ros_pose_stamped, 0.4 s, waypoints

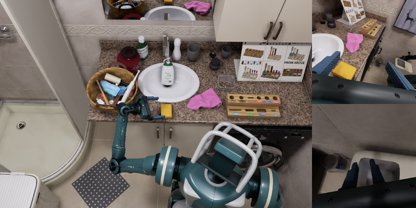R 133 -622 458, 35 -50 -80, -83 -55 -2, 28. L 387 330 1069, 48 -79 -38, -86 -51 -4, 110. Base. Camera -372 133 2327, 52 15 -84, 25 -97 -2
right_pose: {position: {x: 0.1329, y: -0.6221, z: 0.4579}, orientation: {x: 0.833, y: -0.452, z: 0.285, w: 0.144}}
right_gripper: {position: 0.0279}
left_pose: {position: {x: 0.3872, y: 0.3304, z: 1.0693}, orientation: {x: 0.717, y: -0.422, z: 0.490, w: 0.260}}
left_gripper: {position: 0.1100}
base: {forward: 0.0000, left: 0.0000, turn_left: 0.000}

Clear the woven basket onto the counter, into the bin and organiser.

right_pose: {position: {x: 0.1328, y: -0.6216, z: 0.4577}, orientation: {x: 0.833, y: -0.453, z: 0.285, w: 0.144}}
right_gripper: {position: 0.0504}
base: {forward: 0.0001, left: 0.0002, turn_left: 0.000}
